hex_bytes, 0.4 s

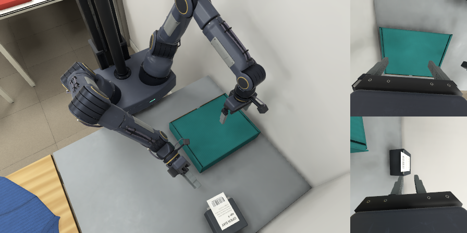R 83 858 207, 67 30 -68, 21 -96 -21, 30. L 241 757 463, 0 100 0, -85 0 -53, 110. Base. Camera 985, 0 86 51, 100 0 0

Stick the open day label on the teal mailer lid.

8377848DE7847F97ECB9E800800800800800800000800800800
